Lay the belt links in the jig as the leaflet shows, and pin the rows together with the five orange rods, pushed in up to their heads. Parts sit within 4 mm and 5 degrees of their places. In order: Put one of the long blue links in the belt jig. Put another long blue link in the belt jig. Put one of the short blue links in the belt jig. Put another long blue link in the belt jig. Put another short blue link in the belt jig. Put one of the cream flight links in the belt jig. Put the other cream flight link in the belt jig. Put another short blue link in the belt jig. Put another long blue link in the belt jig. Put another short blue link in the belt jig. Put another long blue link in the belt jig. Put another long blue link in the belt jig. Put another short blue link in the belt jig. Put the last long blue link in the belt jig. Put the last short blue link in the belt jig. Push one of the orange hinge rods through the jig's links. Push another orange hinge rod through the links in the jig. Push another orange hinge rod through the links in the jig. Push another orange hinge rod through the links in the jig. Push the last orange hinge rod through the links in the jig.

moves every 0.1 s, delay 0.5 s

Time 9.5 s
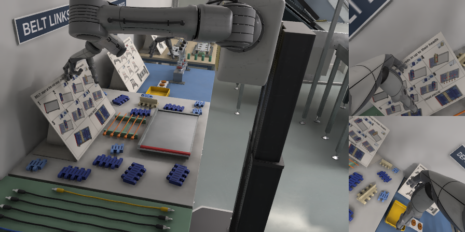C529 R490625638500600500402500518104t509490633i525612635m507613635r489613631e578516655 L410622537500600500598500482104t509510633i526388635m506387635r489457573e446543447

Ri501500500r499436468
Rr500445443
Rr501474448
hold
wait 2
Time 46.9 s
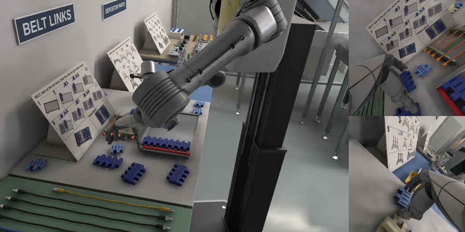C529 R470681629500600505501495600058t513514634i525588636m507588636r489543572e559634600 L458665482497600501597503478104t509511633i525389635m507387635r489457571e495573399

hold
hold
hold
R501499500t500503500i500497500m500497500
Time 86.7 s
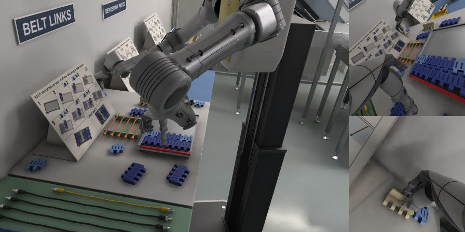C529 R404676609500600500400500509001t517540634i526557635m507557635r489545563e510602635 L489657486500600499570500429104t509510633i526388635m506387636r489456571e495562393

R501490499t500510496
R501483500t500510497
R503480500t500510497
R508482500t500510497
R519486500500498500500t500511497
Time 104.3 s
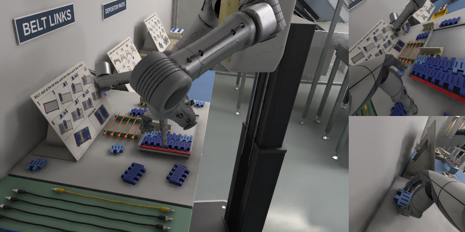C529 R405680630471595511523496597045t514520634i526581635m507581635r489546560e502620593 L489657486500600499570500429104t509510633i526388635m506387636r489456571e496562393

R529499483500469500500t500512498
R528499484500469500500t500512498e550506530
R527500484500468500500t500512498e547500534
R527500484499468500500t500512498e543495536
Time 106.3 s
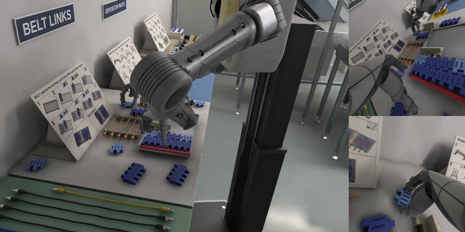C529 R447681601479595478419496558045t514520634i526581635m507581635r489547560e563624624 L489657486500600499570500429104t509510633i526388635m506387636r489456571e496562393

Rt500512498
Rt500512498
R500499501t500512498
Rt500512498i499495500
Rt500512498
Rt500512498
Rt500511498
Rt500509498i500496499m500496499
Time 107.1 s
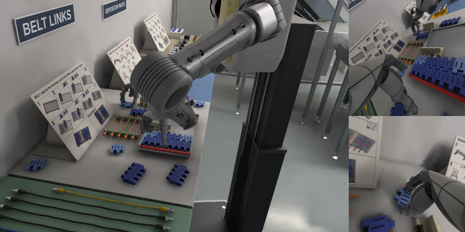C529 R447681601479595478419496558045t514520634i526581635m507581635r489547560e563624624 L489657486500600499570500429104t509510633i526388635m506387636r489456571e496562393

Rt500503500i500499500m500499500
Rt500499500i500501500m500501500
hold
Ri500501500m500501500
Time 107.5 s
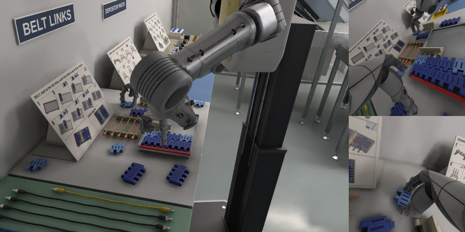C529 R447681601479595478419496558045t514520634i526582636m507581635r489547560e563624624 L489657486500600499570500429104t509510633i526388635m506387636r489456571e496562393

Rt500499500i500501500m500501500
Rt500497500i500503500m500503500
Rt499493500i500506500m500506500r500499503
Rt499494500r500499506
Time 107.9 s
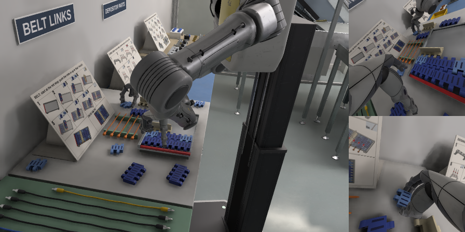C529 R447681601479595478419496558047t513519634i526582636m507582636r489547560e563624624 L489657486500600499570500429104t509510633i526388635m506387636r489456571e496562393

Rt499497500
Rr500499506
Rr500498505
R501498499r500498504 L500499500
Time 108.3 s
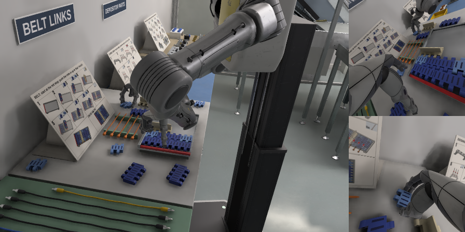C529 R447681601479595478419496558052t513517634i526585636m507585636r489547560e563624624 L489657486500600499570500429104t509510633i526388635m506387636r489456571e496562393

R501493499 L499494499500497500500
R501486497r500500501 L498489497500492500500
R499479489501500499500r500500501 L498489497500482500500
R497475478503500497500 L498491498500473500500e502517504
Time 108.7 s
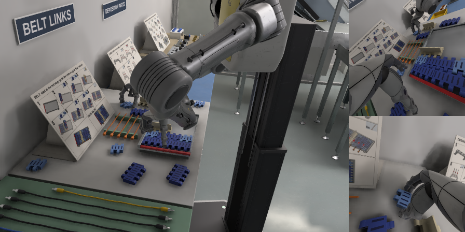C529 R447681601479595478419496558061t512512634i526589636m507589635r489545567e563624624 L489657486500600499570500429104t509510633i526388635m506387636r489456571e496562393

R493470465509500492500 L499492498500469500500e501523508
R491467458514501488500 L498492498500470500500e501524510
R491468458514501487500 L498490498500477500500e500517508
R493471463512500488500 L498489497500484501500e498508506
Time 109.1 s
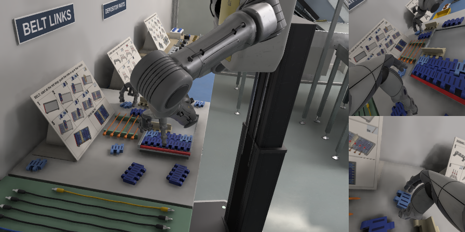C529 R447677600479595478419496558061t512513634i526589636m507589635r489543571e562624624 L488654485500600499576500435104t509510633i526388635m506387636r489456571e497563392

R496477472508500492500 L499492498499492501500e498503503
R498483481 L501496500e498501502
R500491490
hold
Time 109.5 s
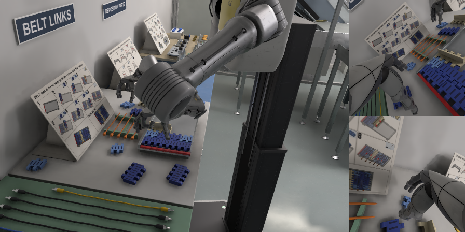C529 R444665586490599491419497559061t512513634i526589636m507589635r489543571e545627616 L487651484501600501596499472104t509510633i526388635m506387636r489456571e497571395

L501499501500500500500
hold
hold
hold
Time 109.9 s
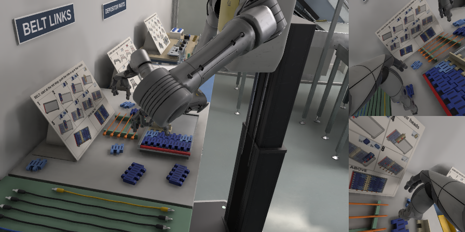C529 R443657576499600500419499559061t512513634i526589636m507589635r489543571e535629610 L486648484501600500598499482104t509510633i526388635m506387636r489456571e497572396

B499501497
B495502487
B490505473
B485507459
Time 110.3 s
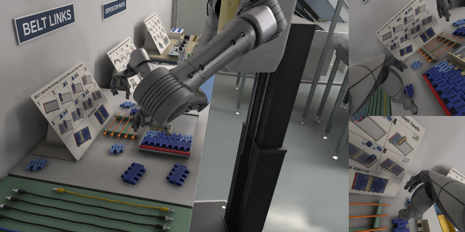C529 R443657576499600500419499559061t512513634i526589636m507589635r489543571e534629609 L487648484501600500598499482104t509510633i526388635m506387636r489456571e497572396

B481510447
B477512437
B474514429
B473514425
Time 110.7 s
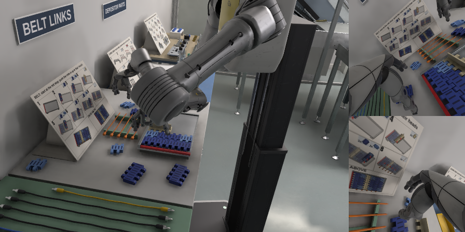C529 R445657579500600500421500561061t512513634i526589636m507589635r489543571e537629610 L486648485501600500598499479104t509510633i526388635m506387636r489456571e496572397

B473514424
B473514426
B475513430
B478512438
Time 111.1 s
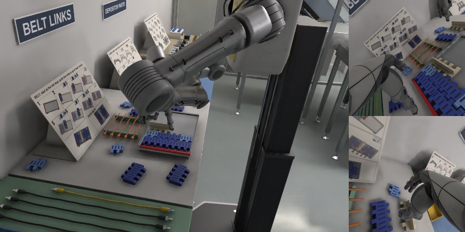C529 R470657599500600500434500575061t512513634i526589636m507589635r489543571e567629612 L493648499501600500592499461104t509510633i526388635m506387636r489456571e484572411

L500500499 B482510449
B486507461
B491504474
hold
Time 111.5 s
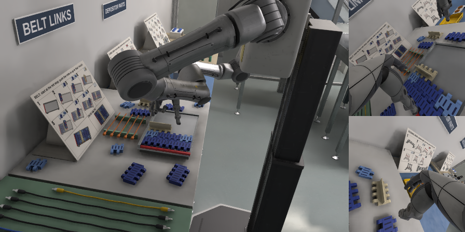C529 R501657615499600500451500587061t512513634i526589636m507589635r489543571e598629607 L502648513501600500582499442104t509510633i526388635m506387636r489456571e474572429

hold
hold
hold
hold
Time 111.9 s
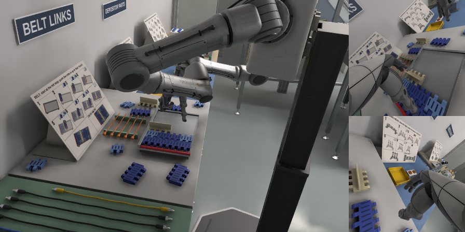C529 R518657620499600500461499592061t512513634i526589636m507589635r489543571e613629602 L508648519501600500574499433104t509510633i526388635m506387636r489456571e471572438

hold
hold
hold
hold
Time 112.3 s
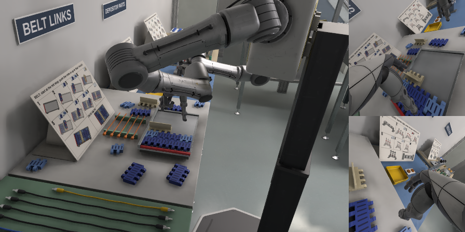C529 R519657621500600500462500593061t512513634i526589636m507589635r489543571e615629601 L508648520501600500574499432104t509510633i526388635m506387636r489456571e471572439

R494500497500499500500t501503500i500497500m500496500 L495500495t501494501i500504501m500504500
R486501495500497500500t501507500i500493500m500493500 L488502489t501491501i500508501m500507500
R480502492500487500500t502510500i500490500m500490500 L477504481500499500500t502489500i500510500m500510499
R479503491500477500500t502511500i500489500m500489500 L467505475500498500500t502489500i500510500m500511500e502475466
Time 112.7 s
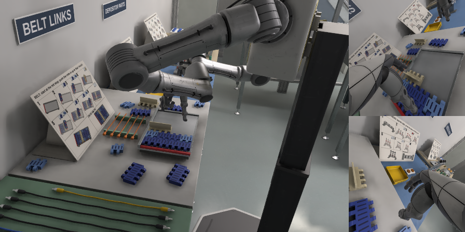C529 R520657621500600500462499593061t512513634i526589636m507589635r489543571e615629601 L508648520501600500574499433104t509510633i526388635m506387636r489456571e471572439

R481501493500472501500t500503500i500499500m500499500 L458507468501496500500t502490500i500509499m500511500e505470460
R484501495500470501500t500504499i499497499m500497499r500500499 L452508463501494501500t502490500i500510500m500511500e509471457
R487501495500469501500t500499500i500497500m500498500r500500501 L449509460501491501500t501495500i500509500m500506500e513476459
R487500495499469501500t501503500i500495500m500495500r500500501 L448508460501490501500t501496500i500504500m500505500e513478466
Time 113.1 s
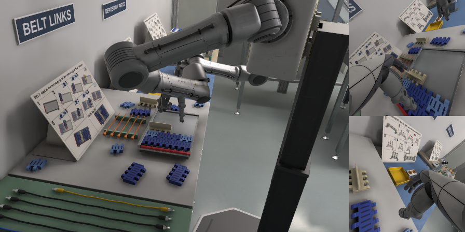C529 R516657620500600500459500591052t513517634i526585636m507584636r489543571e613629601 L505649517501600500574499433094t510503634i526394636m506392636r489456571e471570436

R486501495499469501500t500503500i500496500m500496500r500500501 L447508460501489501500m500501500
R486501496499469501500t500501500i500499500m500499500 L446509460500489501500t500494500i500502500m500504500r500500499
R486501495499469501500t500505499i500497499m500497499r500500498 L447509460500489501500t500498500i500502500m500502500r500500501e511489480
R487501496499469500500t500500501i500499500m500499500r500500499 L447509460500489501500t500497500r501500500e508489485
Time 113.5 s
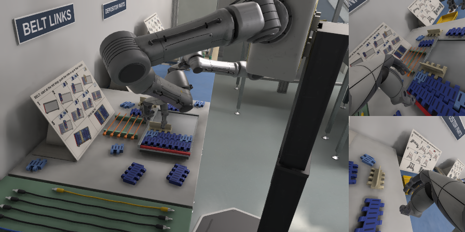C529 R507659617500600501426500567038t514524634i525578635m507578635r489543571e613624610 L486652503500600500578500438068t512491634i526407635m506406635r489456571e473559420

R487501496499469500500t500501500 L448509460501489501500t500501500e507495489
R487500496499469501500t500504500i500498500m500498500r500500499 L448508461501489502500e505499493
R487500495499469501500t500501500i500501500m500501500r500500501 L448508461500489502500e503501496
R486501495499469501500i500501500m500501500 L448508465500490501500t500501500e500505501
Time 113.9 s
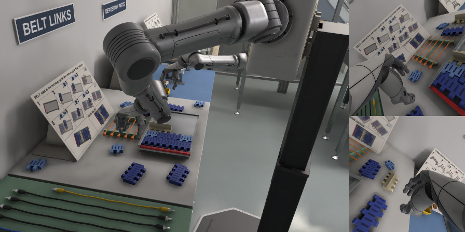C529 R501659615500600501404500529032t515526634i526574635m507574635r489543572e613616622 L463656487499600501587501451061t512487634i526410635m506410635r489456571e479551406

R486501496499469500500i500501500r500500501 L450507470500491501500e497506505
R486500496499469500500 L451506476500491502500e494509510
R487500496499470500500 L455506484500491502500e492511514
R486500496499470500500 L458505491500492502500e489511520
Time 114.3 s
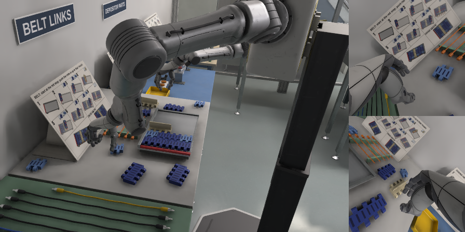C529 R494660613500600501402500479026t515530634i526572635m507572635r489543570e604601636 L437661468498600501594502467060t512487634i526411635m506410635r490456571e482548401

R486501496499469500500 L462504498500494502500e487511524
R486501495500469500500 L465503505499495501500e486512527
R484503493500469500500 L467503514499495501500e485514531
R481504493500471499500 L469502521499495501500e484512536
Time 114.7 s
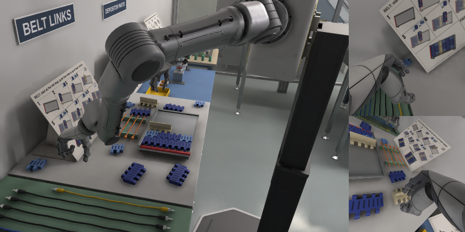C529 R489662611500600501418500443029t515528634i526573635m507573635r489543572e594592642 L418664458498600501598503478060t512487634i526411635m506410635r490456571e481550402

R482507493499480499500 L468503526e483513543
R486509494500490500500 L468506528499498501500e485516548
R493507496 L476508524e490519542
R499502498500499500500 L486508517500499502500e495519531
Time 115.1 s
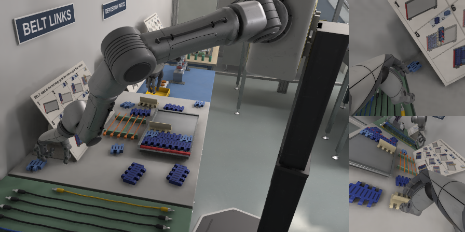C529 R482663609499600501450500413029t515528634i526573635m507573635r489543572e578585640 L402667458497600501599503487060t512487634i526411635m506410635r490456571e477555411

L495505508e498514519
Le499508510
R502498500
hold
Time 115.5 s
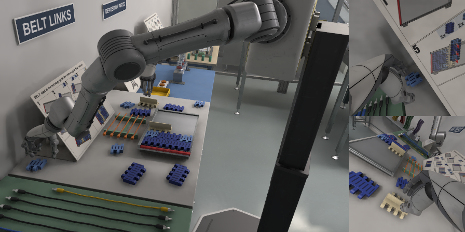C529 R475667607500600500473500404029t515528634i526573635m507574635r489543572e561585631 L387670468497600501600503491060t512487634i526411635m506410635r490456571e471560426

hold
hold
hold
hold
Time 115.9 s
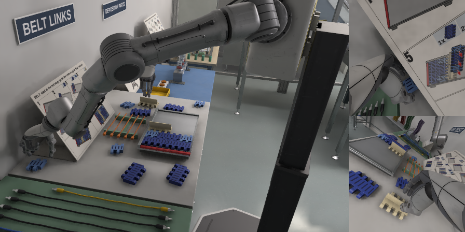C529 R475667607500600500473500404029t515528634i526573635m507574635r489543572e560585629 L384672471496600501600504492060t512487634i526411635m506410635r490456571e470564433

hold
hold
R502499501 L503498501
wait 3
R502506501
R502513501501500500500
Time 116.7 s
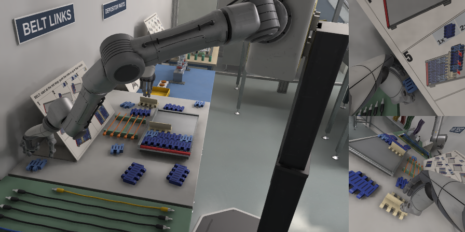C529 R475667607500600500473500404029t515528634i526573635m507574635r489543572e560585630 L384672471495600501600505492060t512487634i526411635m506410635r490456571e470564433

R502517500
R501516500
R501514500
R502510500
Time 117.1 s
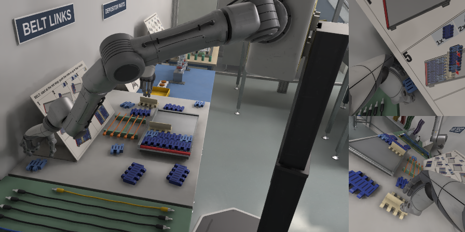C529 R475668607500600500473500404029t515528634i526573635m507574635r489543572e560586629 L385671471495600501600505492060t512487634i526411635m506410635r490456571e470564433

R503505500
hold
hold
hold
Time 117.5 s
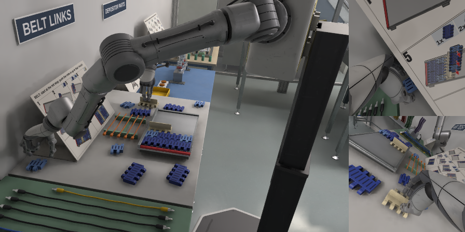C529 R475674607500600500473500404029t515528634i526573635m507574635r489543572e558588626 L385672471495600501600505492060t512487634i526411635m506410635r490456571e470564433

Rt501504500i500497500m500497500
R501499500t501506500i500496500m500495500
Ri500496500
Rt501505500i500496500m500495500
Rt501504500i500496500m500495500
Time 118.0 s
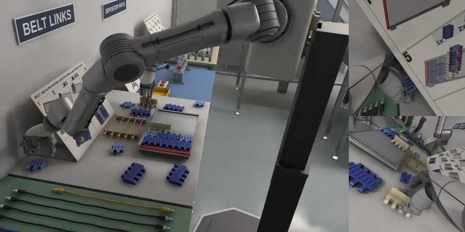C529 R475676607500600501473501404029t515528634i526573635m507574635r489543572e558590624 L385671471495600501600505492060t512487634i526411635m506410635r490456571e470564433

Rt501504500i500496500m500495500
Rt501504500i500496500m500495500
Rt501504500i500495500m500495500
Rt501504500i500495500m500495500
Rt501504500i500495500m500495500
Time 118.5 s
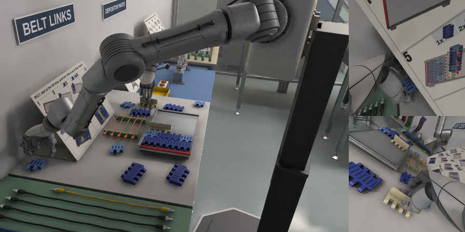C529 R475676607500600501473501404018t516534634i526569635m507568635r489543572e557590624 L385672471495600501600505492060t512487634i526411635m506410635r490456571e470564433

Rt501504500i500495500m500495500
Rt500499500i500495500m500500499
R502499500t500504498i499499499m499498498
Rt501510496i499498498m499496497r500500497
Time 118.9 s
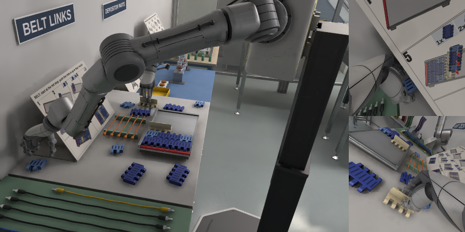C529 R475676607500600501473501404006t517540634i526563635m507561635r489543572e557590624 L385672471495600501600505492060t512487634i526411635m506410635r490456571e470564433

Rt502514495i499497498m499494498
Rt501512496r500500497
Rt501511497i499495498r500500497
Rt501511497r500500497
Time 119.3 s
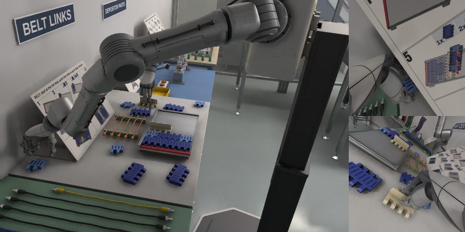C529 R475676607500600501473501404003t517540635i526558636m507559636r489543572e557590624 L385672471495600501600505492060t512487634i526411635m506410635r490456571e470564433

Rt501511497r500500497
Rt501511496r500501497
Rt501511496r500501497
Rt501511496r500501497
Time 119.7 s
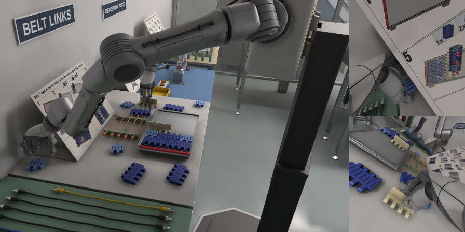C529 R475676607500600501473501404001t517542634i526560635m506558635r489543569e557590624 L385672471495600501600505492060t512487634i526411635m506410635r490456571e470564433

Rt500511496r500501497
Rt500511496
R502494500t500511496r500501498
R502487500t500511496r500502499
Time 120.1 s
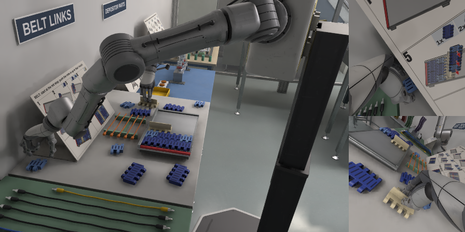C529 R475676607500600501473501404001t517542634i526560635m506558635r489544565e557590624 L385672471495600501600505492060t512487634i526411635m506410635r490456571e470564433

R502480500t500511496
R502475499t500511496
R505475495t500510496
R510479486t500510497
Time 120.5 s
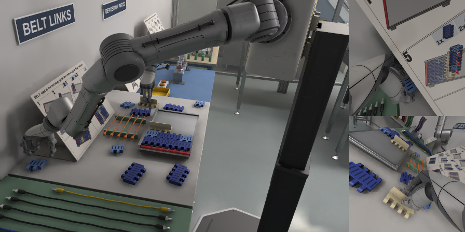C529 R475676607500600501473501404001t517542634i526560635m506558635r489545561e557590624 L385672471495600501600505492060t512487634i526411635m506410635r490456571e470564433

R518485475t500510497
R525488464499499500500t500511497m500495497e516500511
R529490455499498500500t500511496e516502509
R533492448499498500500t500511496e515505506
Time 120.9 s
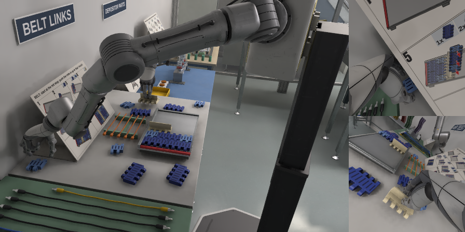C529 R475669607500600501473501404001t517542634i526560635m506558635r489547560e560587628 L385672471495600501600505492060t512487634i526411635m506410635r490456571e470564433

R534492445499498500500t500511496
R534492446499498500500t500510497
R535492446499497500500t500510497
R535492446t500510497
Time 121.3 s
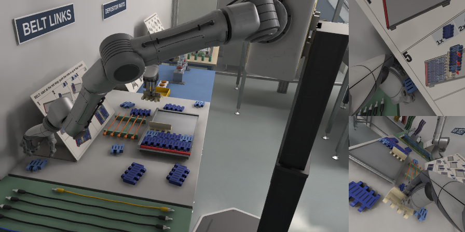C529 R481663597500600501473501404001t517542634i526559635m506558635r489547560e567586634 L385672471496600501600505492060t512487634i526411635m506410635r490456571e470564433

R535492446499498500500t500510497
R535493446499497500500t499510496
R533493448t499510496
R530494452499498499500t499510496
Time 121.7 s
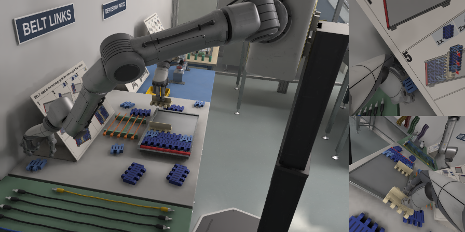C529 R494659575500600501476501403001t517542634i526560635m507558635r489547560e574588636 L385671471495600501600505492060t512487634i526411635m506410635r490456571e470564433

R526498460t499510497
R520503470t499510497
R514510481t499510497
R507516491t499511497
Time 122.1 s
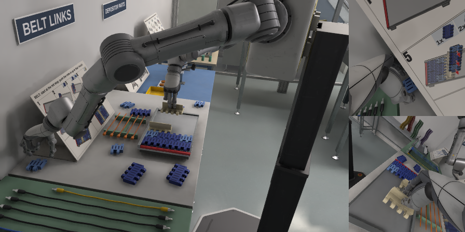C529 R510656549499600500480500402001t517542634i526559635m507558635r489547560e577597631 L385672471496600501600505492060t512487634i526411635m506410635r490456571e470564433

R503518496t499511497
R501515497t499511497
R500509497t499510496
R501504499t499510496
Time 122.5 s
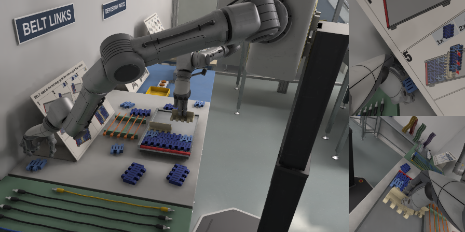C529 R518656534500600500481500402001t517542634i526559635m507558635r489547560e577603626 L385672471496600501600505492060t512487634i526411635m506410635r490456571e470564433

Rt499510496
Rt499510497 L502498500
Rt499510497
Rt499510497
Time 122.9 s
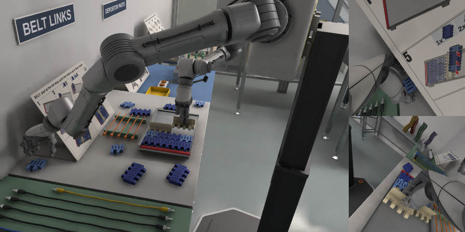C529 R520663531501600500481500402001t517542634i526559635m507558635r489547560e578607623 L385672471495600501600505492060t512487634i526411635m506410635r490456571e470564433

Rt499511497
R501499500501500501500t499510496
Rt499510496
Rt499510496
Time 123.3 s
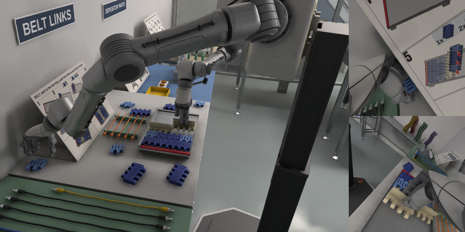C529 R519664531500600500481500402001t517542634i526559635m507558635r489547560e578607622 L385672471495600501600505492060t512487634i526411635m506410635r490456571e470564433

Rt499510497
R502501501499498501500t499510497 L500500499
R502505501499494503500t499510497 L495504496499500500500
R501508500499493503500t499510497 L492507494
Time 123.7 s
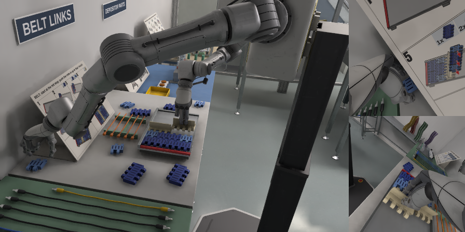C529 R519664531500600501481500402001t517542634i526559635m507558635r489547560e578607622 L385672471495600501600505492060t512487634i526411635m506410635r490456571e470564433

R500508498t499510497 L491508494
R500506498t499510497 L493510494
R500504498t498510496 L497512496
R500502496t498510496 L500512498
